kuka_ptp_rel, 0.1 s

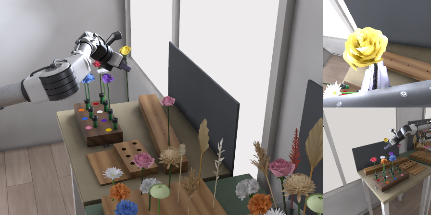R joints 23 108 -88 107 64 -56 63, 782 358 266, 63 46 -62, 60 -80 1, 5. Torso joints 664. Camera 678 -1294 927, 13 88 -45, 99 -14 1

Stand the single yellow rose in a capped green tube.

PTP_REL {A1 1.50, A2 0.48, A3 0.66, A4 3.60, A5 -1.54, A6 -3.72, A7 5.13}
GRIP(7.1)
